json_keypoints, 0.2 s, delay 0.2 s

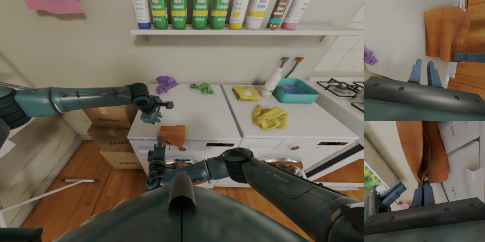R 471 108 867, 100 6 -6, -7 21 -98, 3. L 538 112 949, 42 -12 -90, -86 26 -43, 15. Base. Head 0 45. Camera 111 0 1357, 71 0 -71, 0 -100 0
{"right": {"points": [351.7, 100.5, 873.8, 472.0, 105.2, 877.9, 470.5, 110.0, 855.8]}, "left": {"points": [488.4, 126.5, 1057.5, 523.2, 116.4, 941.7, 553.6, 107.1, 957.0]}, "base": [0.0, 0.0, 0.000], "head": [0.000, 0.784]}

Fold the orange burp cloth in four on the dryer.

{"right": {"points": [351.7, 100.5, 873.8, 471.9, 105.6, 876.7, 470.6, 109.8, 857.1]}, "left": {"points": [504.8, 77.4, 1021.8, 537.6, 68.0, 905.5, 568.2, 58.6, 920.2]}, "base": [0.1, -0.1, 0.000]}
